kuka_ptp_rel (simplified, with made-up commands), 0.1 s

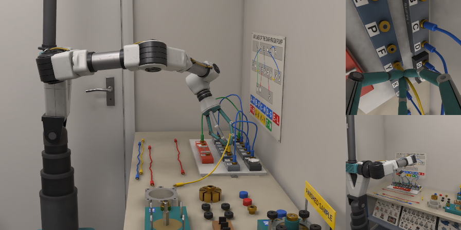R joints 104 22 -113 76 -112 84 -73, 711 -183 82, 37 -46 -81, 53 -61 59, 1, tips 0 -7 198, 6 3 200, -7 3 200. Torso joints 308. Base. Camera 350 -1933 583, 8 97 -21, 100 -8 0

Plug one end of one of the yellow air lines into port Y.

PTP_REL {A1 -0.64, A2 1.00, A3 1.52, A4 -2.17, A5 3.04, A6 -0.44, A7 -3.61}
GRIP(2.6)
SET_thumb({thumb_x 0.0, thumb_y 1.5, thumb_z -1.1})
SET_index({index_x -1.0, index_y -0.7, index_z -1.0})
SET_middle({middle_x 1.0, middle_y -0.8, middle_z -2.0})
